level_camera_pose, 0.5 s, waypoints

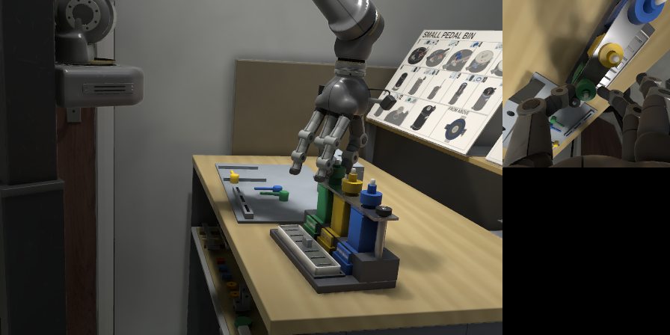R 189 243 1050, -3 100 -2, -70 -4 -71, 39, tips 0 -32 176, 30 96 176, 0 30 178, -30 95 176. Base. Camera 1234, 2 24 97, 100 -6 0
R547561512497600498430496429039t500500500i500500500m500500500r500500500 B500500500

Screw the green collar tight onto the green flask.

R545561502498600498430497428042t500499500i500514492r500514493
